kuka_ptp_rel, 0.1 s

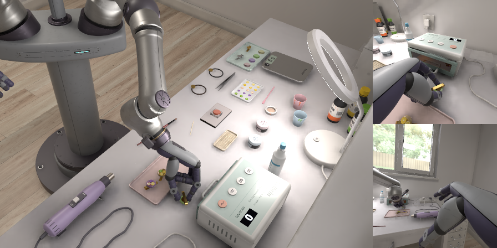R joints 10 29 124 124 47 -141, 510 -81 218, 32 66 -68, 85 12 51, 106, tips 16 -12 136, 28 115 137, 5 116 138, -18 116 134. L joints 7 71 45 105 -44 -45, 769 344 14, 57 -9 -82, -7 -100 7, 0, tips 17 -36 136, 24 -65 137, 5 -34 89, -11 -29 79. Camera 1302 221 835, -69 15 -71, 18 98 4

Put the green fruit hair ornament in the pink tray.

L: PTP_REL {A1 1.13, A2 -1.11, A3 1.54, A4 0.87, A5 3.75, A6 -4.62}
